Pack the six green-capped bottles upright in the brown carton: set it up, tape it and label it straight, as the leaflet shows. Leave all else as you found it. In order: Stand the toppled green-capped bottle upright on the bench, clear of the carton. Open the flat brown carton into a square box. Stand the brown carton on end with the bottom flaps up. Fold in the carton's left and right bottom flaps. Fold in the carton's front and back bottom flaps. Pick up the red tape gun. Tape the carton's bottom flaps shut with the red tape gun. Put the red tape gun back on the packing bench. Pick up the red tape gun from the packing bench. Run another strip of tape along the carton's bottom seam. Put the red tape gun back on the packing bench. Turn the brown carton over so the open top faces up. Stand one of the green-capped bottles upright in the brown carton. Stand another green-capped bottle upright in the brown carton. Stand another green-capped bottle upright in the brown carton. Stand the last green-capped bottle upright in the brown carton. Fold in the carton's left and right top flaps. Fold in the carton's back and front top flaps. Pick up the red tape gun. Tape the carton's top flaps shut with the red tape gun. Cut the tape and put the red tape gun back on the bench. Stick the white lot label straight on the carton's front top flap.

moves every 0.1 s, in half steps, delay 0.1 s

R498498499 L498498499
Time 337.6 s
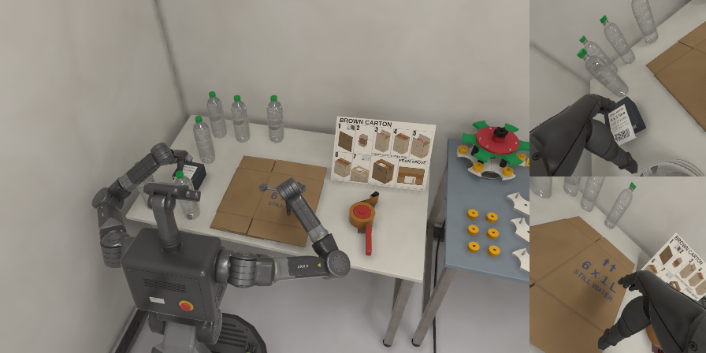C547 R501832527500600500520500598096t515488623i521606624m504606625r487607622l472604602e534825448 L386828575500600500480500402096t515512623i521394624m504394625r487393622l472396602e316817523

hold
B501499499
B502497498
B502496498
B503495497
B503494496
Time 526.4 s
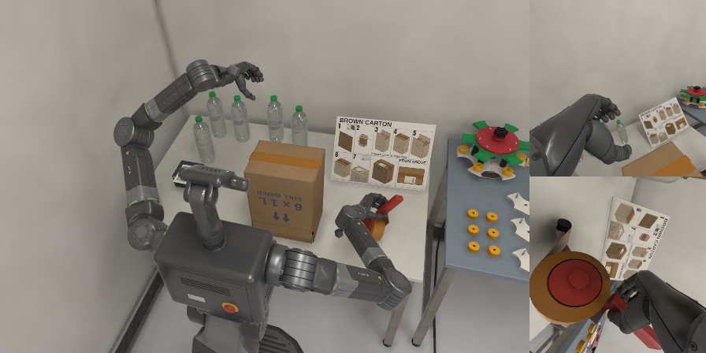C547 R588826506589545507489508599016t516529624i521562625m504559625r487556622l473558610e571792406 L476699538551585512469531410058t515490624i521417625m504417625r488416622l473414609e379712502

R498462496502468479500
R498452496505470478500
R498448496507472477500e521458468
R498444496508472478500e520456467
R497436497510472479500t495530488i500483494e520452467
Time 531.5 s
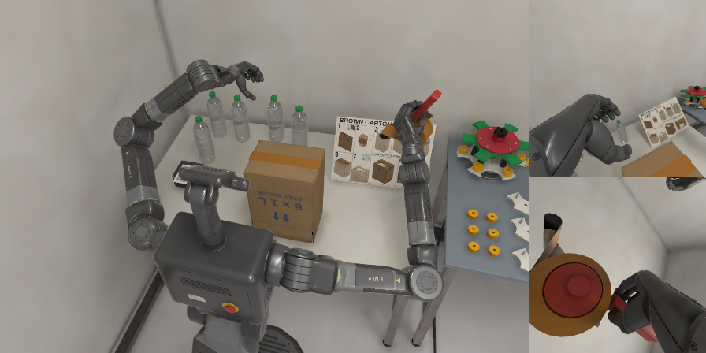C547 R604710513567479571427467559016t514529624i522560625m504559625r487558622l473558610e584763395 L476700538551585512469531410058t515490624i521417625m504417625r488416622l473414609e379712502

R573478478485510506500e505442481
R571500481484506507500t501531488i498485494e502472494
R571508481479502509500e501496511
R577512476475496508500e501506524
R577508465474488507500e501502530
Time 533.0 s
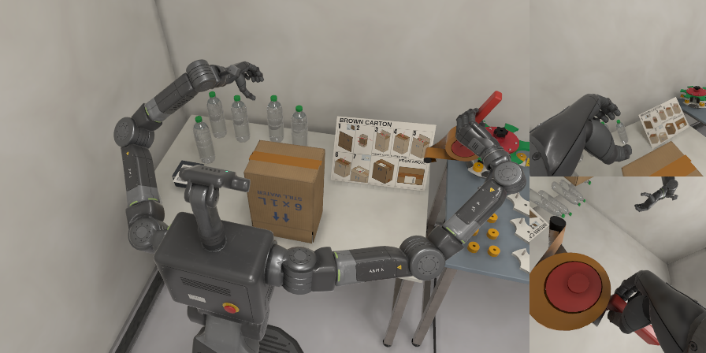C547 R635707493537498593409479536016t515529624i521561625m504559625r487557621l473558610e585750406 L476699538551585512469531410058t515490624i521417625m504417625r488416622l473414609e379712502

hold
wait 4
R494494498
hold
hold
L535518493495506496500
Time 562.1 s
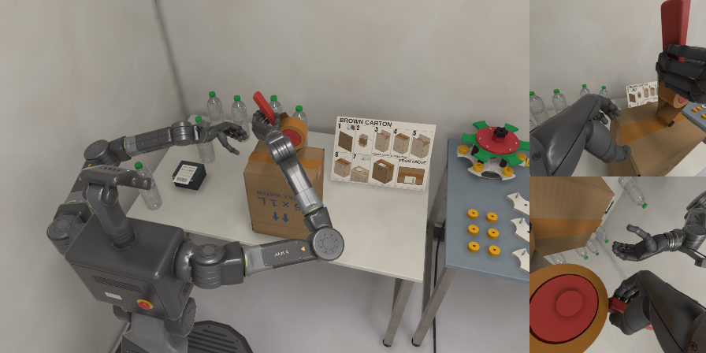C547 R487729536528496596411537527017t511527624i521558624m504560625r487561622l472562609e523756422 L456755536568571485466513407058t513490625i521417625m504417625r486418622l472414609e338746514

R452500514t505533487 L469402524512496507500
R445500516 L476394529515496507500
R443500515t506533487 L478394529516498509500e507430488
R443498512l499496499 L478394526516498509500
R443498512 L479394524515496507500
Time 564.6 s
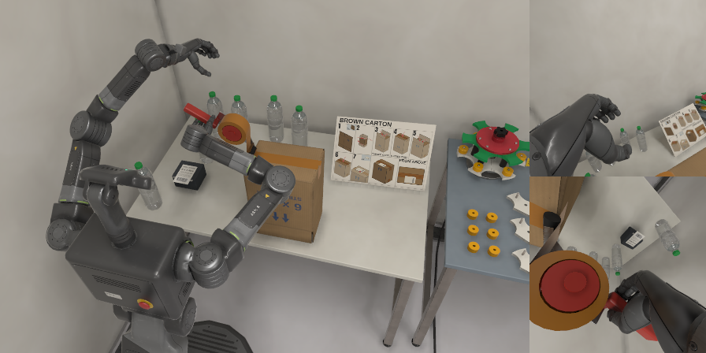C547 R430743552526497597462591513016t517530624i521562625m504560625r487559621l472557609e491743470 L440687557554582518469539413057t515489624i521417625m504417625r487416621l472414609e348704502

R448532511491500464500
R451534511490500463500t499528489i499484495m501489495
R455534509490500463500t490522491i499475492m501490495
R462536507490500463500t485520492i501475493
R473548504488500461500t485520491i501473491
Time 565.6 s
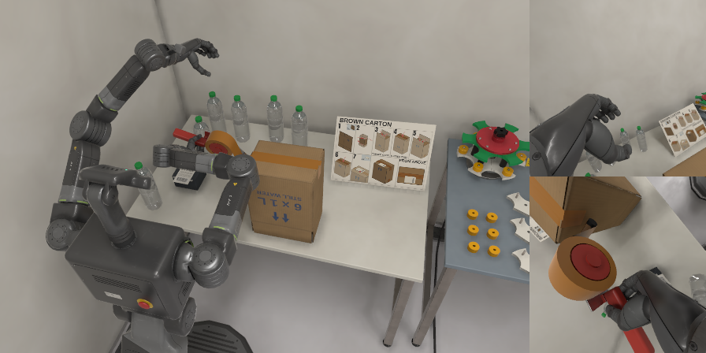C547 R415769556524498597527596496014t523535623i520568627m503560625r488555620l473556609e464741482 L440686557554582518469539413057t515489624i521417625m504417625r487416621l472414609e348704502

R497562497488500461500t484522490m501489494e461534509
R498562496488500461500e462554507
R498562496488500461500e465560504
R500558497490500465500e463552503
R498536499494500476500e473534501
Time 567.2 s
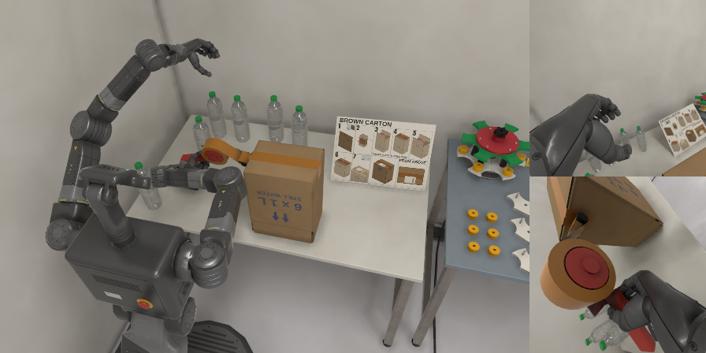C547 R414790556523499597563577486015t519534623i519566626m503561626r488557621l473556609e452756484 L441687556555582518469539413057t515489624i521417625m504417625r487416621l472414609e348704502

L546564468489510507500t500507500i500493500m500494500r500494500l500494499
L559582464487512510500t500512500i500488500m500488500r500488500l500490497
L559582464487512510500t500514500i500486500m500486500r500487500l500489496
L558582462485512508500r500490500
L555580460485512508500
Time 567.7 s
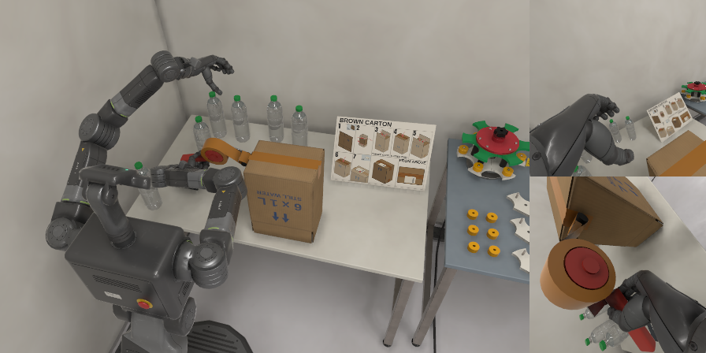C547 R414790556523499597563577486015t519534623i519566626m503561626r488557621l473556609e452756484 L451702550551586506461529413079t515500624i521406626m504406625r487406622l472406608e353710504

L552578463485512508500e536528501
L555580463487512510500
L557580464488510508500e541524495
L555580463486510507500e536512491
L550582466486510507500e533504489
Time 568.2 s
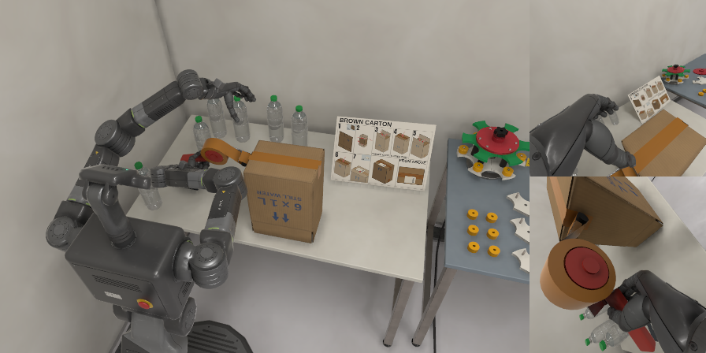C547 R414790556523499597563577486015t519534623i519566626m503561626r488557621l473556609e452756484 L466724540544589489450514415088t515505624i521401626m504402625r487401622l472402606e363718504

L544584469489510507500e532512490
L532588477493508505500e520530501
L519596487495504503500e507544511
L505598494e497548519
L500600497e487548518
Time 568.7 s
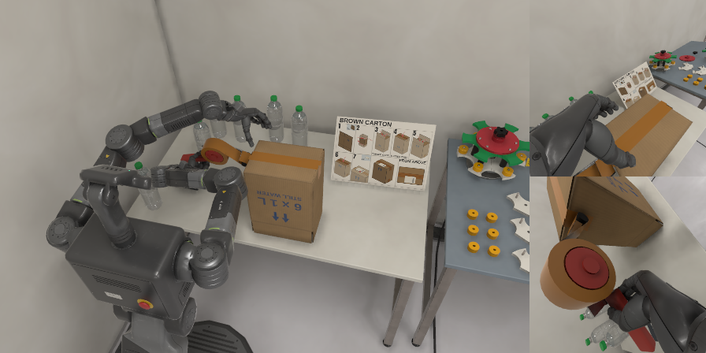C547 R414790556523499597563577486015t519534623i519566626m503561626r488557621l473556609e452756484 L476748534538590478443504418088t515505624i521401626m504402625r487401622l472402606e369723504

L497588497
L497576497
Ri501477492r501496498 L500562497
R501496496498500496500 L500552497
R507500495488500487500 L500528497
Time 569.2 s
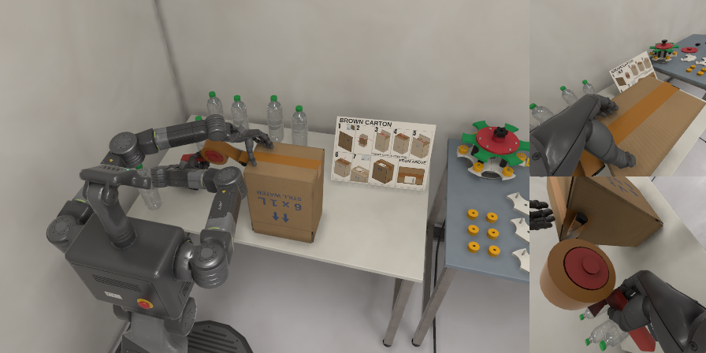C547 R414790556523499597563577486015t519534623i520566626m503561626r488557621l473556609e452756484 L476771534538590478443503418088t515505624i521401626m504402625r487401622l472402606e366734508

R514504496477500481500 Lr498502501
R521506497476500479500 Lr498504502
R523506498479500485500t489525489i500480493r500496498 Lr497505502
R518504497490500505500l497501500
R511502496502502525500 Lr496505502
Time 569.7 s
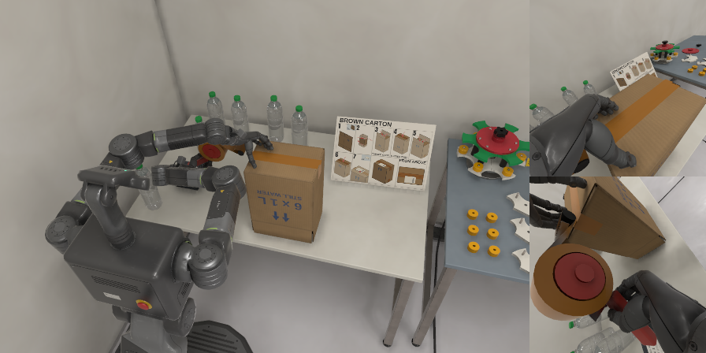C547 R417792555523511597572565475016t516531624i522564626m503561625r488558621l473557609e451754484 L476772534539590480444506418088t516505624i521401626m504402625r490399621l472402606e366735508

R510504495509500533500i498484494m502489495l498500500 Lr496506502
R510504495510500535500e541502492 Lt498499501
R511504496512500536500l501498500e541492492 Lr495506502
R508504496511500533500e539496491 Lr495507502
R507514498506500521500t493528488m500490496e524508494 Lr496505502
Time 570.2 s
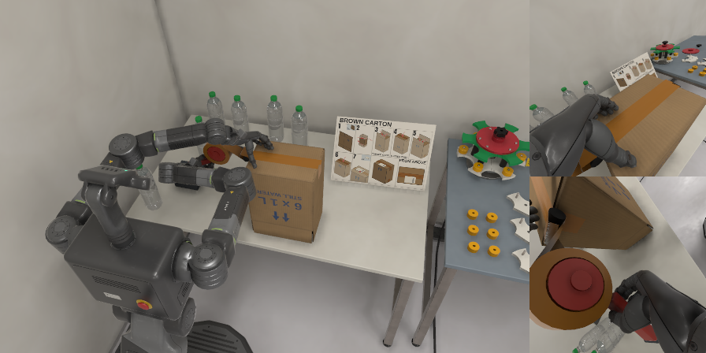C547 R419794555520512597551584479016t513530624i521561625m505560625r487559621l470558609e461755482 L476772534539590480444507418089t516505625i521401626m504402625r490399621l472402606e366735508

R505524497i500488496m500491496l502497499 Lt499495501i500502501m500501500r498502501
R504530498 Lt500490501i500505501m500503500
R504530498 Lt500487502i500507501m500504500
R506530500i499489496l503496499 Lt499486501
R507530498 Lt499488501m500501500
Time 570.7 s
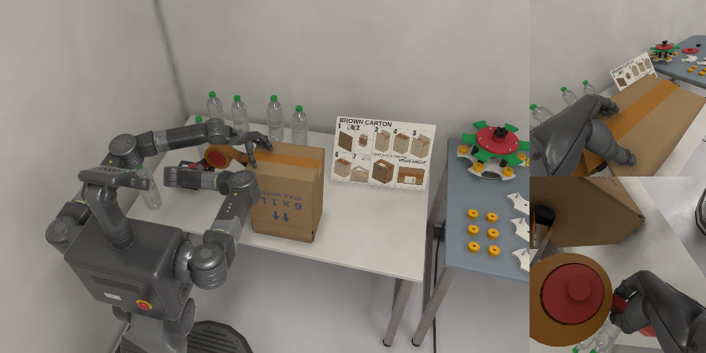C547 R419800555519511598543589481016t511528624i522560625m505560625r487560621l470559609e463758482 L476772534539590480443506418083t516503625i521406627m504404625r490397621l472402606e366735508

R505530497t497529488l504496499 Lt499493501i500499500
R505530497 Lt498497500i500498499m500499500
R504530498 Lt498499500i500497499
R504528498500500497500 Lt498500499i500497499m500498500
R498516499496500486500t499529489m500492497l503496499 Lt498501500i500497500
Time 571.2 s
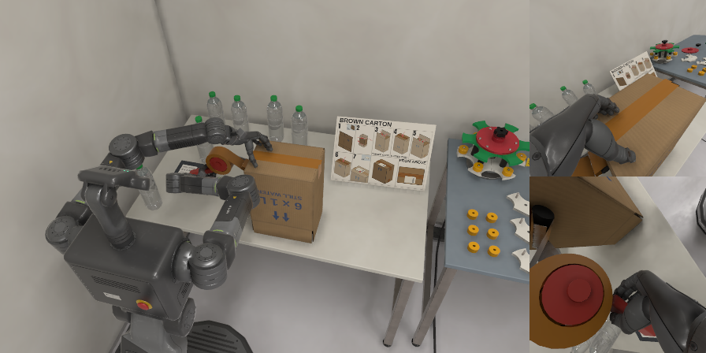C547 R419808555519511598543588481016t511528624i522559625m505560625r487560621l471560610e462763481 L476772534539590479443505418079t517500626i521407626m504405625r490397620l472402606e366735508

R494502500492500472500e461508506 Lt498501500
R490494502490500465500e454514505 Lt498502500i500498500m500499500
R487494502490500465500i499486495m501491496e453520503 Lt498499500i500502500m500502500r498511501l500505502
R487494502490500468500i499483494m501490496e456522500 L502512494t499492500i500506500m500504500
R492494501492500472500e462518499 L502500494t499483501i500510501m500506500
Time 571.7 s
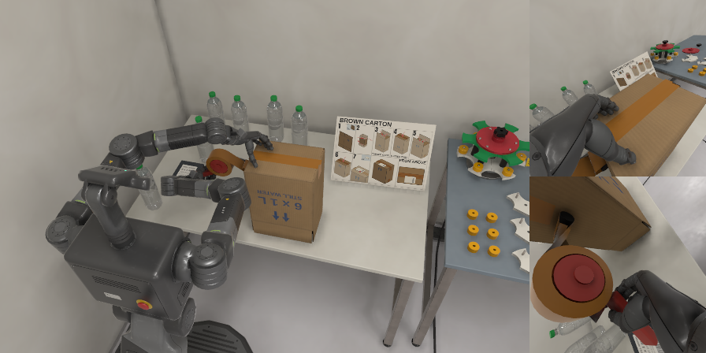C547 R417811556522513597561575476016t515531624i522564626m504561626r487558620l473556609e453767482 L476772534539590480444506418084t517502625i521404626m504403625r490399620l472404606e366735508

R496496499495500481500 L502468494t499478500i500510501m500506500
R497494497 L501432493t500482499i500509500m500506500r497509501l499500500
R497484497502500504500 L498400493t500488498i500507499m500506499r499507500l500501500
R497474495504500514500 L498392493t500486496i500512498m500512499r500507500l500504500
R498462496506500524500 L495390496t499511499i500499499m500504500l500502500
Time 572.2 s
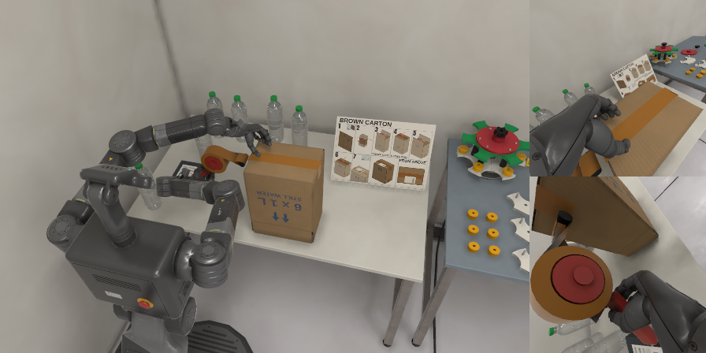C547 R416810556523513596570567474016t515531624i522563626m505561626r487558620l473557609e448768482 L476761534538590478443504418049t516479625i521418626m504412625r487411621l473412609e367730506

R498460499508500525500 L494408500501500498500l499499499e510456482
R500474500506500515500e517486501 L496452499t499516501l499497499
Re503492503 L498486499
hold
hold
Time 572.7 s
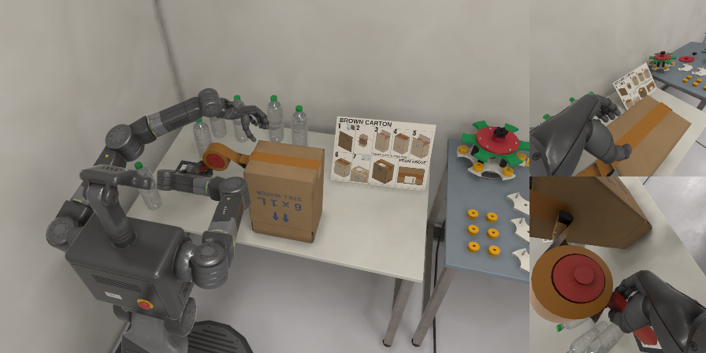C547 R415803556521512597558578477016t515531624i522563626m505561626r487558620l473556609e454765482 L476743534538590478443504418057t515489624i521417625m504416625r488415621l473417611e369721503

Rt496526490r501495498
R498490496500500503500 L493490499
R498472496506500515500 L474458512505494497500
R497454497510500529500e534476500 L454424524512490492500e456460505
R497446497512500536500i498482493e538456501 L444408529515488492500e450450500
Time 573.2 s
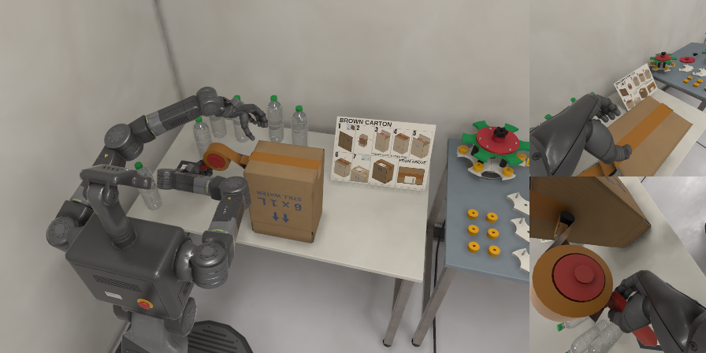C547 R415801556521512597554581478016t516531624i522563626m505560626r488558620l473556609e455765482 L474740536539590480445506417058t515490624i521417625m504416625r488415621l473417611e367720503

R495444496510500537500l499500500e538448501 L443408530515488492500e453456497
R495446496509500536500e538464495 L444410529514488493500e460464495
R500450497510500535500e539484491 L446410530512490492500e464466493
R507458495512500536500i499479493e546498486 L446410530513490490500
R514466493512500536500 L446412530515488492500
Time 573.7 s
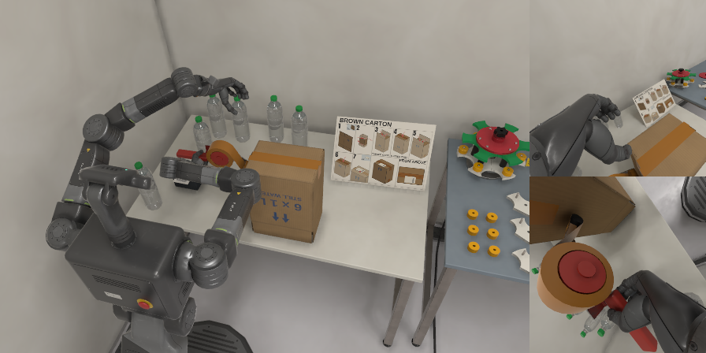C547 R414788556517509598523596487016t518532624i521565626m505560626r488556619l472556609e466756481 L459716545547588496455521413058t515490624i521417625m504416625r488415621l473417611e355708502

R523474491512500536500 L446408530515488492500
R527480489512500536500t491525490i500478492 L446408530514488493500
R530484489512500536500 L446410530514488493500
R530482489512500536500 L452418525512490492500
R530482489510500535500 L470452514508494494500
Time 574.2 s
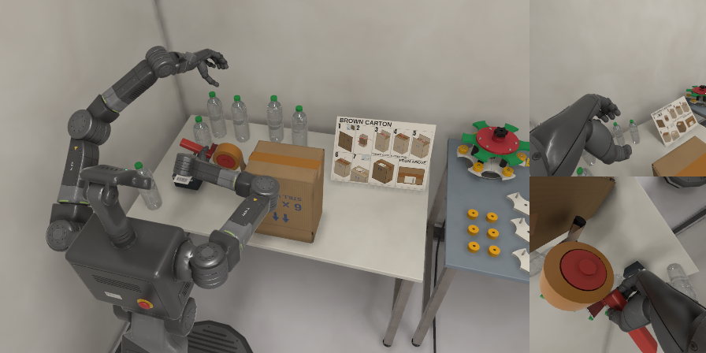C547 R420782554515505599488599497016t518532624i522565627m505560626r488556619l472556609e481760475 L445693554553584513466535413058t515490624i521417625m504416625r488415621l473417611e348701499

R527484489510498535500 L489484504
R526486491512498536500
R526486491512500536500t490525490e543526458
R523488491510500535500e536526460
R518492491510500532500e527526465
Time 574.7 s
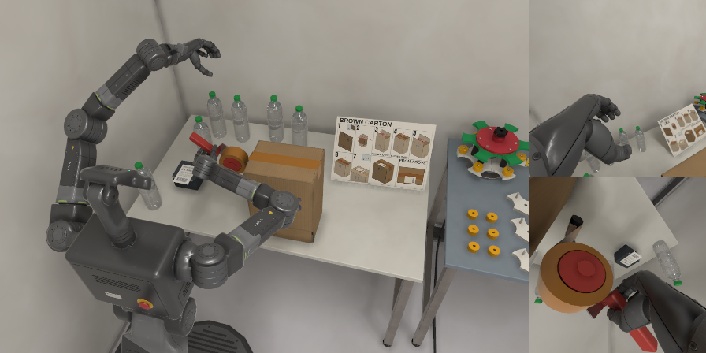C547 R428779552513500599454589506016t518532624i522565627m505560626r488556619l472556609e494768464 L442687557555582517469538413058t515490624i521417625m504416625r488415621l473417611e347699498

R508496494506500518500e515518479
R500496497503500505500e505504494
hold
R496498499500500497500
R497496497
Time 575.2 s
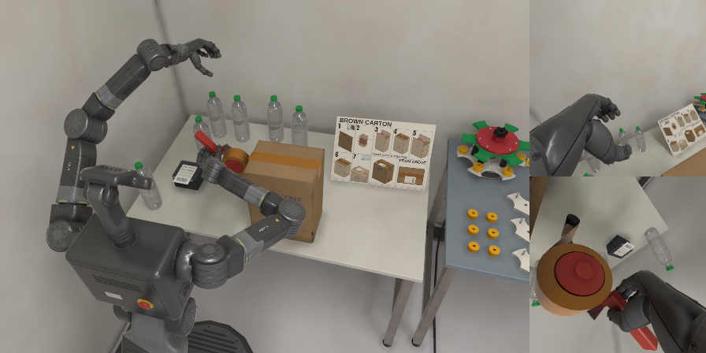C547 R431778551514498599440580510016t518531624i522564626m505560626r488556619l472556609e498771459 L442687556555582517469538413058t515490624i521417625m504416625r488415621l473417611e346699499

hold
R500496494 L495496496
R500496494t490526489
hold
hold
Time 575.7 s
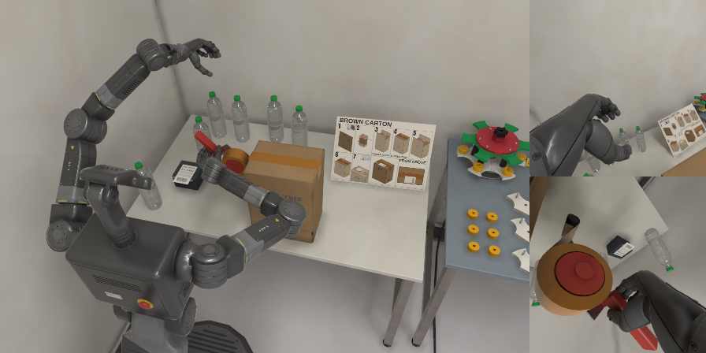C547 R430778551514498599441580510016t517531624i522564626m505560626r488556619l472556609e498771459 L441686556555582517469538413058t515490624i521417625m504416625r488415621l473417611e346699499

R501452496500502503500
R504406493501502511500
R505382491502502513500e509444511 L497498495
R509386489502502513500e508446509
R517388489502502513500e516450500
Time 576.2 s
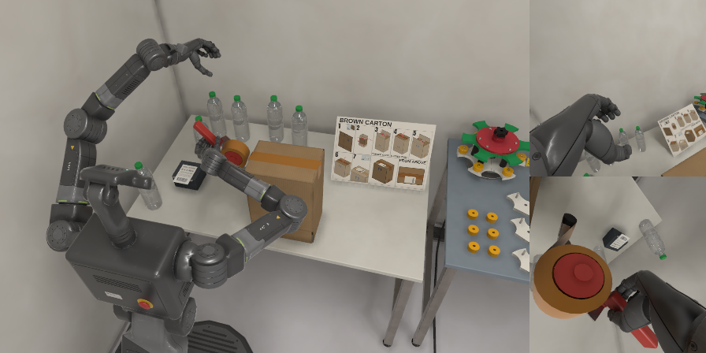C547 R432763550515498599435575511016t517531624i522564626m505560626r488557620l472556609e499765460 L441687556555582517469538413058t515490624i521417625m504416625r488415621l473417611e346699499

R527392486503502515500e519454493
R538396485504502517500e524458484
R548402483504500517500e529466475
R558408481506500518500e531472466 Le500494497
R563416478506500518500e531478463
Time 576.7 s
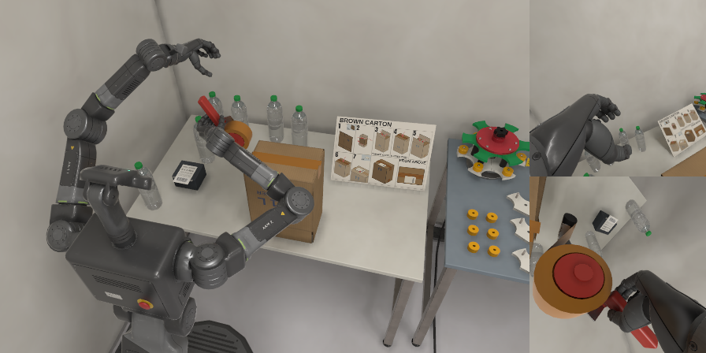C547 R440736547516497599425564514016t516531624i522564626m505560626r488557620l472556609e504753458 L441687556555582517469538413058t515490624i521417625m504416625r488415621l473417611e346699498

R572428477506500518500e536488454
R579442475504500517500e538498448
R587458471506500515500e539502438
R594468469506500515500
R600480469506502515500
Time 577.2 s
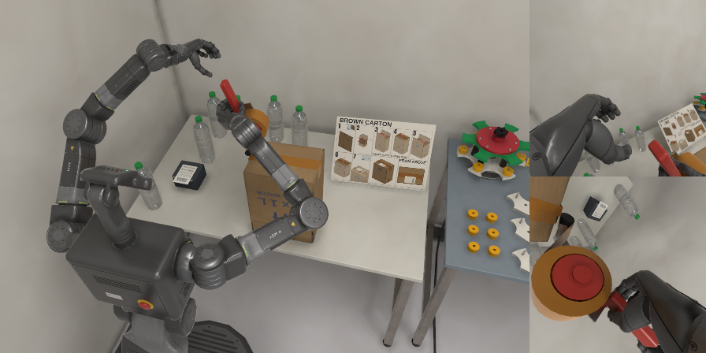C547 R461719541517496599415549516016t516531624i522563626m505560626r488557620l472556609e514751445 L441687556555582517469538413058t515490624i521417625m504416625r488415621l473417611e346699498

R602490469504502514500
R602490469504500514500
R602488469504500514500
R602490469504500514500
R601492467504500514500
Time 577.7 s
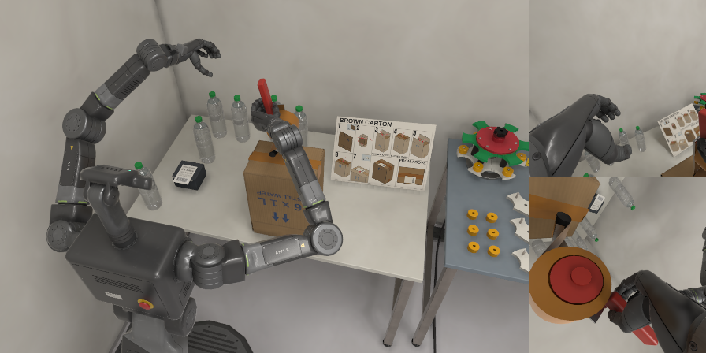C547 R489716533518494598408535519016t515530624i523563626m505560625r488557620l472556609e522755426 L442687556555582517469539413058t515490624i521417625m504416625r488415621l473417611e345698498

R601496467504500514500
R602500469505500512500
R602504469505502512500i498482493m500491496l498500500
R601508467502502513500
R601510467502500513500
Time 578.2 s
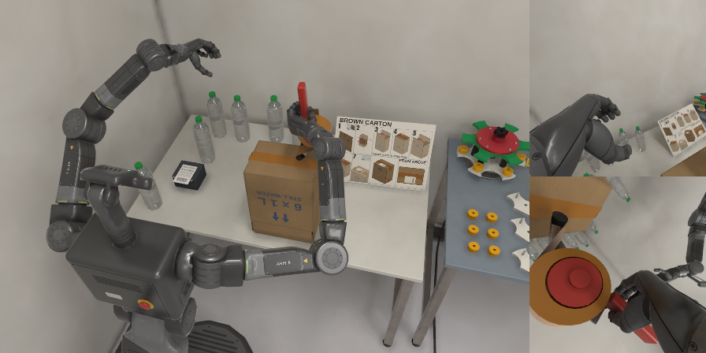C547 R517717525518492598404522520016t514529624i523562626m505560625r488558620l472556609e524757413 L442687556555582517469539413058t515490624i521417625m504416625r488415621l473417611e345698498

R601510467505500512500
R601512470505500512500l501501500
R602512469502502513500
R600512469502502513500
R593510471504500511500t495528489l502499500
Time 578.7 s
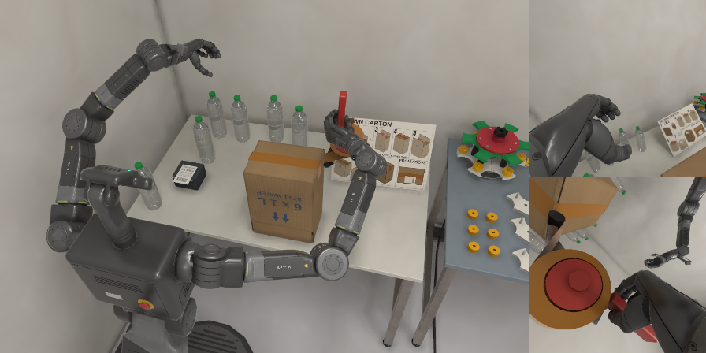C547 R546721518519492598402509520016t514529624i522561626m505560625r488558620l471557609e524759412 L442687556555582517469538413058t515490624i521417625m504416625r488415621l473417611e345699498

R555504481502500507500
R516498493t496528489l499499500
hold
hold
hold
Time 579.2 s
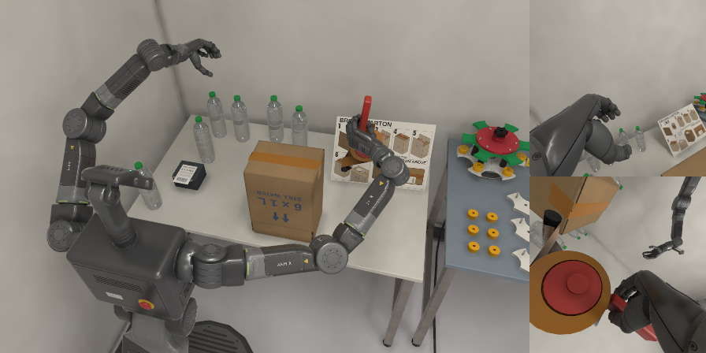C547 R559723514520491598402503520016t513529624i522560625m505559625r488558620l471557609e524757416 L442687556555582517469538413058t515490624i521417625m504416625r488415621l473417611e345699498

hold
R496496499500500500500t497529489
hold
hold
R494494498500500500500
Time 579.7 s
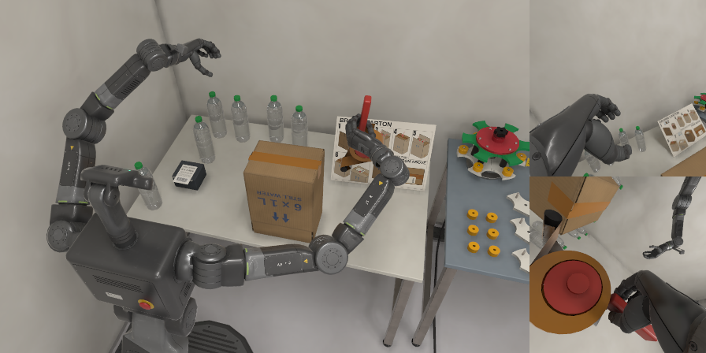C547 R559723514520491598402502520016t513529624i522560625m505559625r488558620l471557609e524757416 L442687556555582517469538413058t515490624i521417625m504416625r488415621l473417611e345699498

Rt498529489
hold
B502497500
B506487499
Rt499529489m500492497 B512474497
B517463495
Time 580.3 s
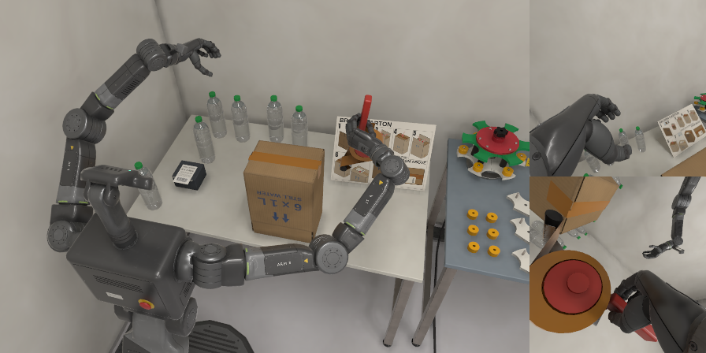C547 R560722514520491598402503520016t514529624i522561625m505559625r488558620l471557609e526757417 L442686556555582517469539413058t515490624i521417625m504416625r488415621l473417611e348699499

Rl502500500 B520457495
B521456495
B519461496
B514471497
B508483498
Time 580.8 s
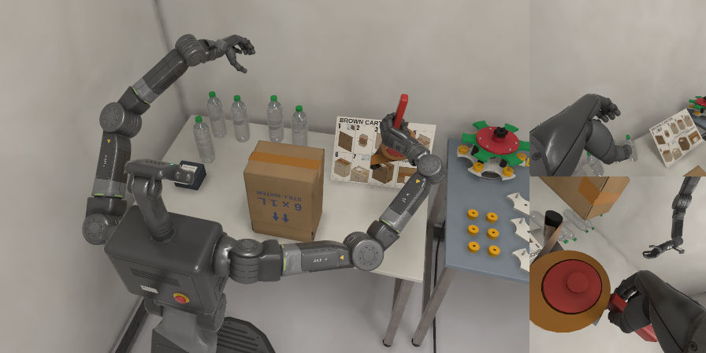C547 R589724515522492597403501522016t514528624i522560625m505559625r488558620l473557609e549757418 L473687560554582516467538414058t515490624i521417625m504416625r488415621l473417611e373699503

hold
Rt500529488i498484493l500499500
L493498496500500500500
hold
hold
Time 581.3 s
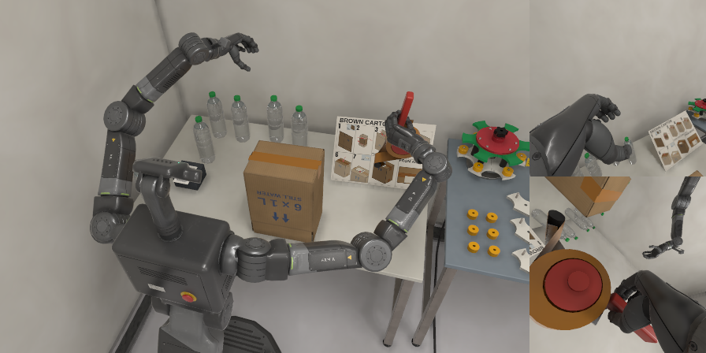C547 R590721515522491597403503522016t515529624i522561625m505559625r488557620l473557609e554757418 L472686560556582516468539414058t515490624i521417625m504416625r488415621l473417611e376698504

hold
hold
L487494497
hold
hold
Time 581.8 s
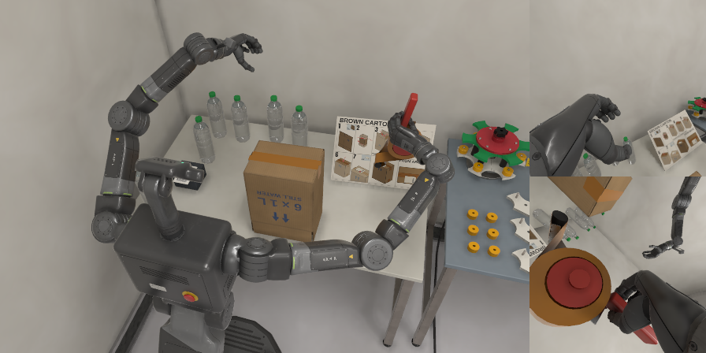C547 R592723515522491597403502522016t515529624i522561625m505559625r488557620l473556609e554757418 L476687560555582516467538414058t515490624i521417625m504416625r488415621l473417611e378698504

R507538504496514499500
R519580508492528501500
R523600507490534502500
R517594504492534501500
R510596503490534499500
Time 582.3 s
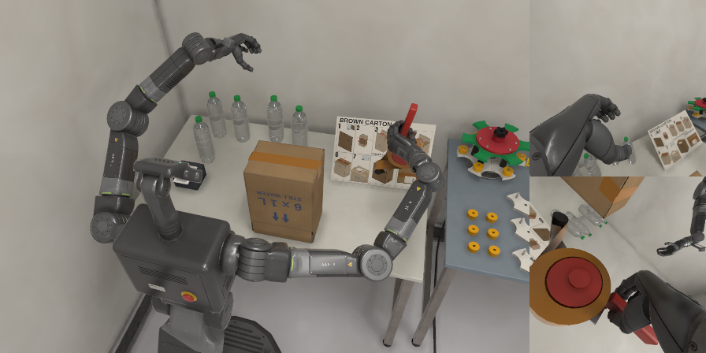C547 R596737517538496593407503538016t515529624i522561625m505559625r488557620l473556609e554763409 L475687560555582516467538414058t515490624i521417625m504416625r488415621l473417611e378698504

R506594502490534499500
R503598500490534499500
R498598499492532501500
R493600496490532502500
R488596495490532502500
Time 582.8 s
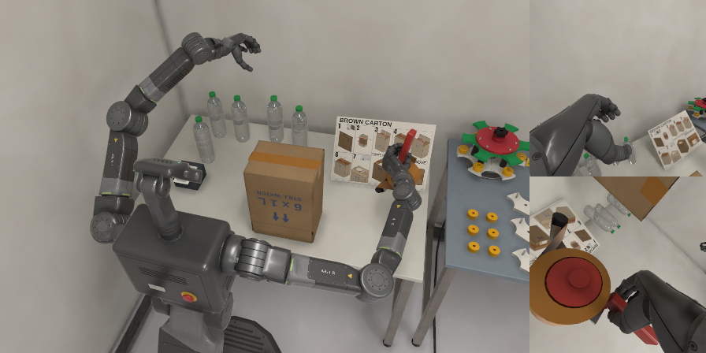C547 R599764517564504577423507563016t515529624i522561625m505559625r488557620l473556609e552766397 L475687560555582516467538414058t515490624i521417625m504416625r488415621l473417611e378698504

R487574494493526499500
R484554494496520499500
R485540493496516499500
R485542490494516500500
R479556485493522502500
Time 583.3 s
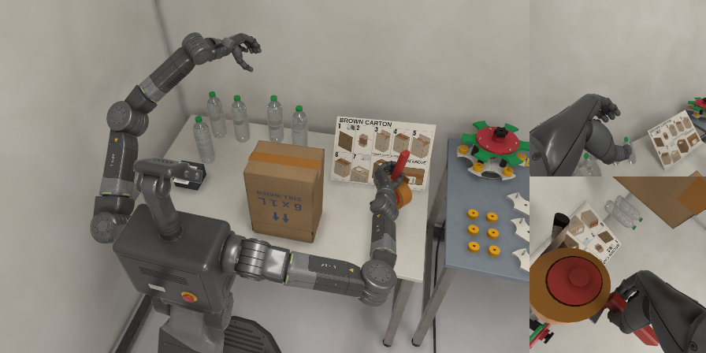C547 R597785516579508561439511578016t516529624i522562625m505559625r488557619l473556609e554759394 L475687560555582516467538414058t515490624i521417625m504416625r488415621l473417611e378698504

R467580480490528502500
R459590474489532501500
R455586470489534501500
R467556477492524501500
R483520489
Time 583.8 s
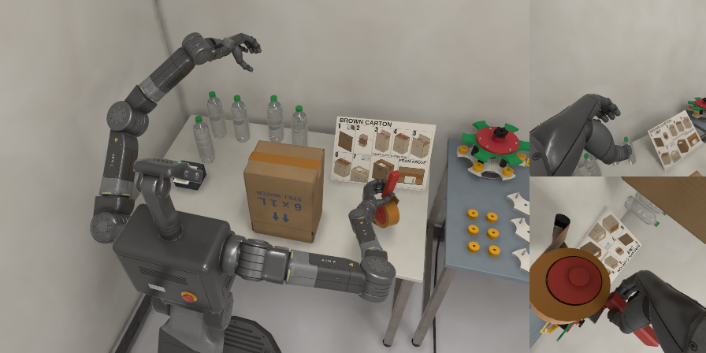C547 R589805509591513538460516590016t516529624i522562625m505559625r488556619l473556609e554761398 L475687560555582516467538414058t515490624i521417625m504416625r488415621l473417611e378698504

hold
R497494497
R496496499
R497510500499508510500
R497528503496518523500
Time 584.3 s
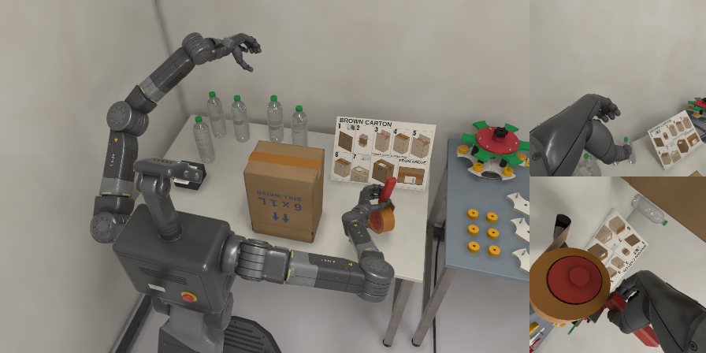C547 R588809508593514534464518592016t516529624i522562625m505559625r488556619l473556609e553763399 L475687560555582516467538414058t515490624i521417625m504416625r488415621l473417611e378698504

R496538502494522529500
R497538500495524530500
R497536500497526529500
R497532500498526527500
R497524500501528524500t498528490i498481493r501498499
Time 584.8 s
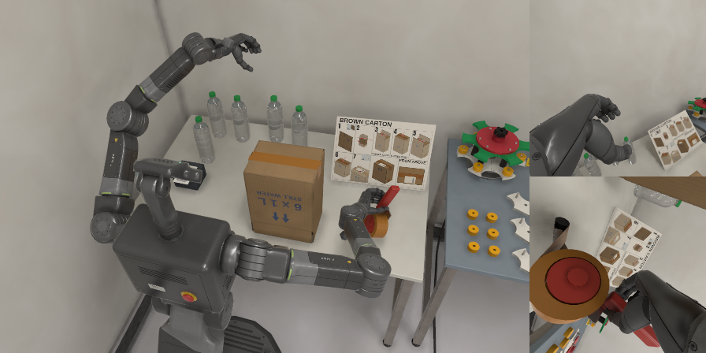C547 R588820508592537515479514597016t516529624i522562625m505559625r488556619l473556609e553768405 L475687560555582516467538414058t515490624i521417625m504416625r488415621l473417611e378698504

R497518500502532520500
R496514502504534517500
R497510503504534517500
R497510503504536517500t497529489m500493497r500499500
R497512503503536515500
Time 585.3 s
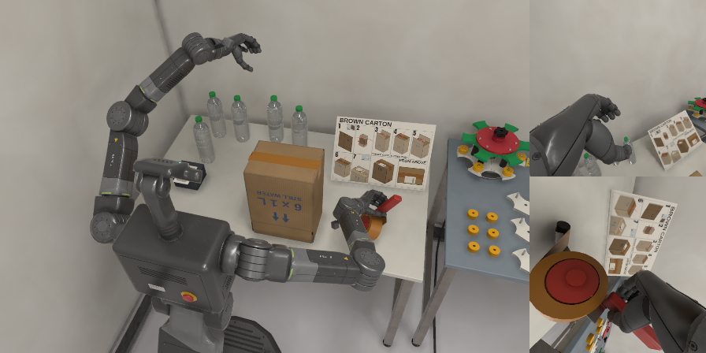C547 R588826507584553490505510599016t516529624i519562625m505559625r489556619l473556609e551774413 L475687560555582516467538414058t515490624i521417625m504416625r488415621l473417611e378698504

R497514500504534514500
R497514500506534515500
R496512502508534515500
R495514503508534515500
R493516502510534513500
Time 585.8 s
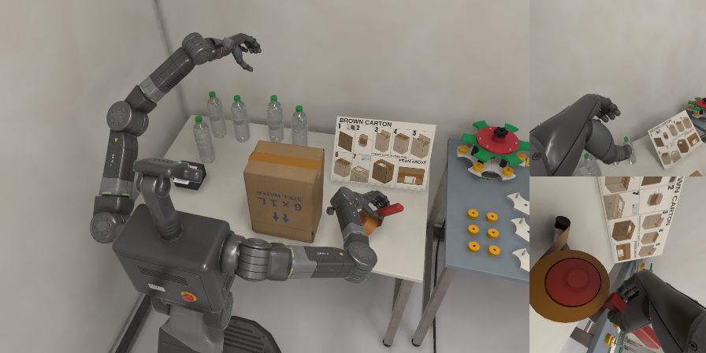C547 R587831507569565469535508593016t515529624i519561625m504559625r489556619l473556609e547780423 L475687560555582516467538414058t515490624i521417625m504416625r488415621l473417611e378698504

R492516501511536512500
R492514501512536510500
R492514501512534510500
R493516502512534510500
R493516502512534510500
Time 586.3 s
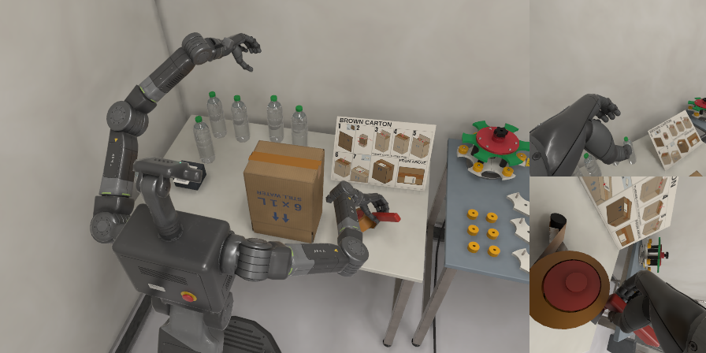C547 R585837507548576457562504578016t514528625i519561625m504559625r489557620l473556609e542784431 L475687560555582516467538414058t515490624i521417625m504416625r488415621l473417611e378698504

R492518501514534512500
R492520501515534510500
R490522499518534507500t501530488i501484493
R490522499519532505500
R490524499519532505500
